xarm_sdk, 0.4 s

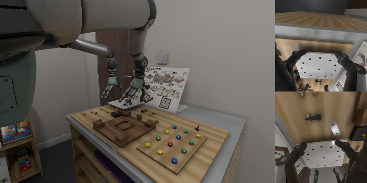R 626 93 72, 0 17 -99, -100 5 1, 72, tips 0 -46 145, 23 103 129, 0 44 146, -23 103 129. L 628 300 58, 0 -17 -99, 100 2 0, 71, tips 0 45 145, 23 -103 129, 0 -44 147, -23 -103 129. Base. Camera 93 -452 303, 69 69 -22, 71 -71 0
right.set_servo_cartesian([626.4, 92.8, 72.4, 179.6, 9.6, -92.9])
right.set_gripper_position(482)
right.move_thumb(0.0, -45.7, 145.2)
right.move_index(23.0, 102.7, 129.0)
right.move_middle(0.0, 43.6, 146.5)
right.move_ring(-23.0, 102.7, 129.0)
left.set_servo_cartesian([628.5, 300.0, 57.7, -179.8, 9.7, 91.0])
left.set_gripper_position(481)
left.move_thumb(0.0, 45.2, 145.0)
left.move_index(23.0, -102.6, 128.9)
left.move_middle(0.0, -43.8, 146.6)
left.move_ring(-23.0, -102.6, 128.9)
base.move(0.0, 0.0, 0.0)

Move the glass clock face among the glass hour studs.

right.set_servo_cartesian([627.0, 97.8, 59.4, 179.8, 10.5, -90.4])
right.set_gripper_position(485)
right.move_thumb(0.0, -46.0, 145.2)
right.move_index(23.0, 103.1, 128.5)
right.move_middle(0.0, 43.9, 147.1)
right.move_ring(-23.0, 103.1, 128.5)
left.set_servo_cartesian([628.5, 299.0, 58.0, -179.7, 9.6, 91.0])
left.set_gripper_position(482)
left.move_thumb(0.0, 45.3, 145.0)
left.move_index(23.0, -102.7, 128.8)
left.move_middle(0.0, -44.0, 147.0)
left.move_ring(-23.0, -102.7, 128.8)
base.move(-0.1, 0.1, 0.0)
